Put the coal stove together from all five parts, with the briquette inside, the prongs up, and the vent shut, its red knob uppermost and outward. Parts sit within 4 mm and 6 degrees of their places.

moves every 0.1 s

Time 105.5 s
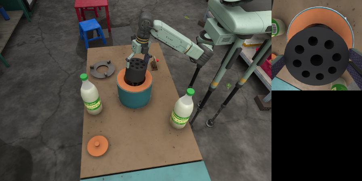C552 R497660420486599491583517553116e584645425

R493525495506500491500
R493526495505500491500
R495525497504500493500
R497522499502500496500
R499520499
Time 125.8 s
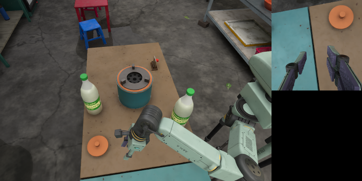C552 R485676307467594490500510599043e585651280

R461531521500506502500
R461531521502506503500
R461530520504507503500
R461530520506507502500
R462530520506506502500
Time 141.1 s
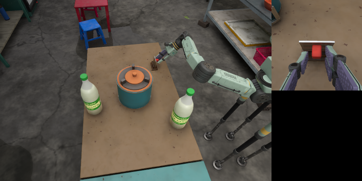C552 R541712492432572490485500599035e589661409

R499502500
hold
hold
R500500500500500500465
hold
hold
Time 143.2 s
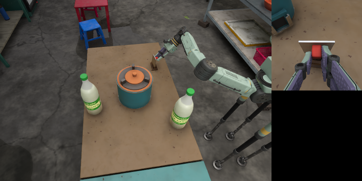C552 R537703486434572479469500595018e591657410

R489493482500482500500
R489493482500482500500
R489494482500482500500
R490494483500482500500
R489494483500482500500
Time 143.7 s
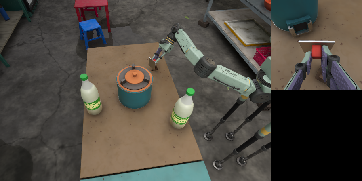C552 R532699477445573459440500580018e591658416

R489494482500482500500
R488494480500481500500
R488494480500483500500
R489495483500487501500
R492496487500491501500
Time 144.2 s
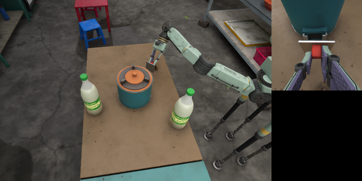C552 R525696467461573444418500557018e592659422

R496497493
hold
hold
hold
R497501496
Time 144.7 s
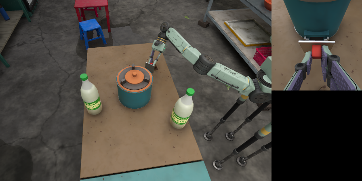C552 R524696465463573443416500554018e593660422

R493502490
R487504480
R483506474
R485506476
R489504483
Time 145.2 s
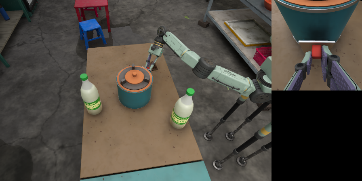C552 R518698455463573443416500554018e591660415

R492502488
R494502491
hold
hold
hold
hold
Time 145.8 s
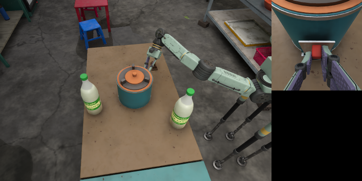C552 R516699452463573443416500554018e590660412

R500502499
R499505498
R499508498
R499511498
R500515499
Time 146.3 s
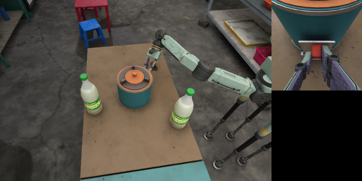C552 R516702451463574443416499554018e589662412

R499519499
R499519499
R499516498
R499513498
R499508498
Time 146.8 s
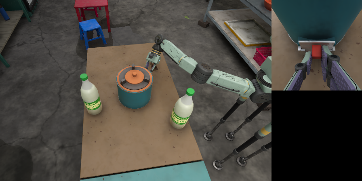C552 R516711451463574443416500554018e588666411

R499504498
hold
hold
R499501498499500500510
hold
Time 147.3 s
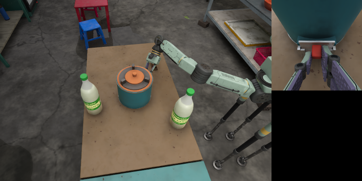C552 R516711451463573443416500554019e588666411

hold
hold
hold
hold
R502496504
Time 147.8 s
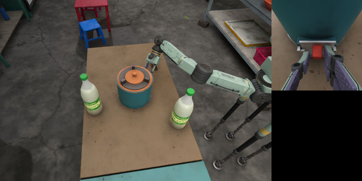C552 R515712451463573443416500554029e588666411

R505491507500500500540
R509482513500500500540
R511474517500500501540
R512469519
R511471517500500500500
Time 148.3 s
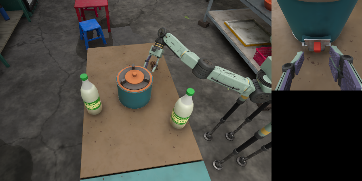C552 R520701458462573443416499554052e590661416

R509477513
R505486508
R502494503
hold
hold
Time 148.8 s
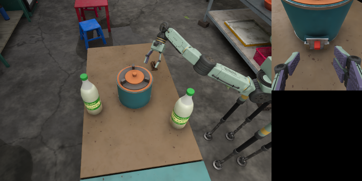C552 R523694462462573443416500554070e592658420

hold
hold
hold
hold
hold
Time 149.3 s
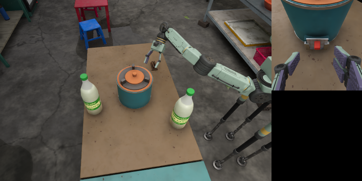C552 R523694462462573443416500554070e592659420

done
